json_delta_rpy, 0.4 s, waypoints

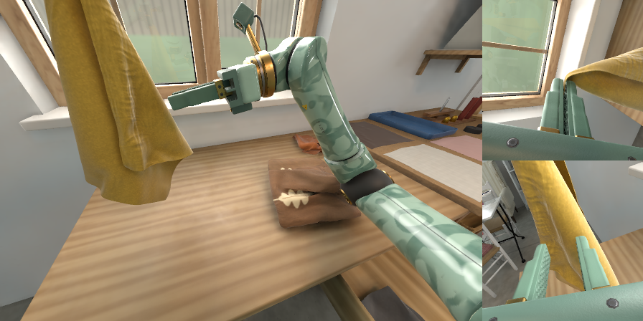R 563 -11 1080, 9 97 -22, 99 -11 -7, 30. L 558 89 1267, 86 -10 -50, -50 0 -87, 2. Base. Head -17 34. Camera 272 -26 1147, 79 -24 -57, -29 -96 0

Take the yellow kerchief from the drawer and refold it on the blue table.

{"right": {"position": {"x": 0.8, "y": -23.3, "z": 33.4}, "rotation": {"roll": 0.2, "pitch": 7.7, "yaw": -1.8}, "grip": 0.31}, "left": {"position": {"x": -0.1, "y": 0.0, "z": 0.0}, "rotation": {"roll": 0.4, "pitch": 0.2, "yaw": -0.6}, "grip": 0.00}, "base": {"forward": 0.3, "left": 0.0, "turn_left": 0.0}}
